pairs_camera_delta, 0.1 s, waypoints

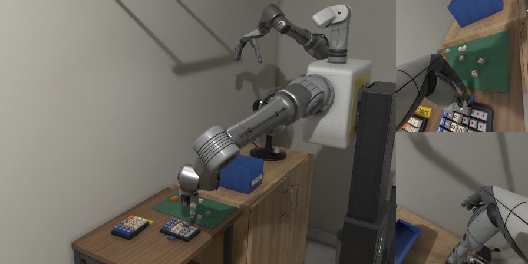R 233 -339 1981, -1 95 30, -80 -19 57, 104, tips 9 -10 133, 25 112 135, 7 113 135, -11 113 131. L -24 316 1639, -2 96 30, 8 30 -95, 4, tips 16 -36 134, 17 -64 136, 7 -48 73, -11 -45 64. Base. Camera 1647, 1 -95 -30

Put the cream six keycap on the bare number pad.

R: position x=+1 y=+0 z=+0 rotation rx=+0.0 ry=-0.1 rz=+0.1 thumb thumb_x=+0 thumb_y=+0 thumb_z=+0 index index_x=+0 index_y=+0 index_z=+0 middle middle_x=+0 middle_y=+0 middle_z=+0 ring ring_x=+0 ring_y=+0 ring_z=+0 | L: position x=-3 y=+1 z=-4 rotation rx=+0.2 ry=+2.8 rz=+0.0 grip=-4 thumb thumb_x=+1 thumb_y=-6 thumb_z=-2 index index_x=+1 index_y=+5 index_z=-1 middle middle_x=+0 middle_y=+0 middle_z=+0 ring ring_x=+0 ring_y=+0 ring_z=+0 | base forward=+0 left=+0 turn_left=+0.0
